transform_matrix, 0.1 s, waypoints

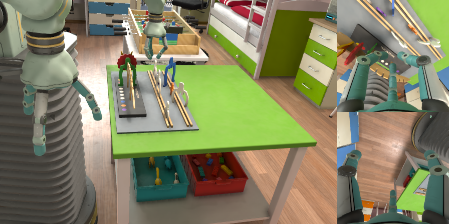R 335 -455 318, 0 0 -100, 0 100 0, 142, tips 0 -82 147, 71 41 147, -71 41 147. L 484 307 196, 1 1 -100, 100 -9 1, 25, tips 0 21 147, 18 -10 146, -18 -10 147. Base. Camera 538 -944 650, 2 86 -51, 100 2 9
right matrix: -1.000 0.000 -0.002 0.335 0.000 1.000 0.002 -0.455 0.002 0.002 -1.000 0.318; gripper: 0.142; thumb: 0.000 -0.082 0.147; index: 0.071 0.041 0.147; middle: -0.071 0.041 0.147
left matrix: 0.086 0.996 0.007 0.484 0.996 -0.086 0.010 0.307 0.011 0.007 -1.000 0.196; gripper: 0.025; thumb: 0.000 0.021 0.147; index: 0.018 -0.010 0.146; middle: -0.018 -0.010 0.147
base: 0.000 0.000 0.000

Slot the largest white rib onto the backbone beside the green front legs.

right matrix: -1.000 0.000 -0.001 0.335 0.000 1.000 0.002 -0.455 0.001 0.002 -1.000 0.318
left matrix: -0.214 0.977 -0.002 0.511 0.977 0.214 0.005 0.299 0.006 -0.001 -1.000 0.172; index: 0.018 -0.011 0.146
base: 0.000 0.000 -0.001
